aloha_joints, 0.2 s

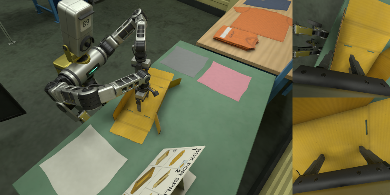R joints 113 8 -107 84 -66 80 -114, 438 17 835, 1 0 -100, 8 -100 0, 109. L joints 140 44 -120 121 -58 80 -19, 347 168 897, 3 0 -100, 99 11 3, 52. Torso joints 218. Base. Camera 729 -552 1622, -28 59 -76, 89 45 2
[2.451, 0.774, -2.096, 2.104, -1.011, 1.404, -0.335, 0.48, 1.977, 0.145, -1.863, 1.474, -1.149, 1.395, -1.993, 0.99, 0.218, 0.000, 0.000, 0.000]

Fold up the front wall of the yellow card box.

[2.472, 0.778, -2.088, 2.141, -0.960, 1.415, -0.311, 0.62, 1.956, 0.145, -1.877, 1.483, -1.159, 1.377, -1.998, 1.00, 0.217, 0.000, 0.000, 0.000]
